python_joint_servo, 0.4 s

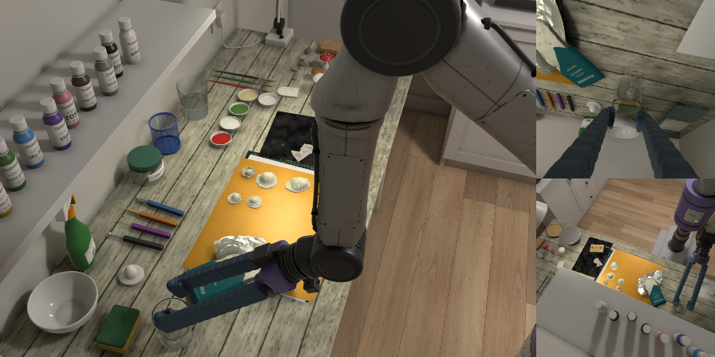R joints -8 47 135 0 -52 0, 816 105 135, 76 10 -64, -13 99 1, 52. Torso joints 206. Camera 420 634 1131, 24 -66 -71, -94 -33 -1
arm.servo_j([-0.132, 0.815, 2.356, -0.003, -0.903, 0.008])
arm.gripper.move(0.052)
torso.move(0.206)

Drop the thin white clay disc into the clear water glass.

arm.servo_j([-0.134, 0.670, 2.419, -0.001, -0.823, 0.008])
arm.gripper.move(0.122)
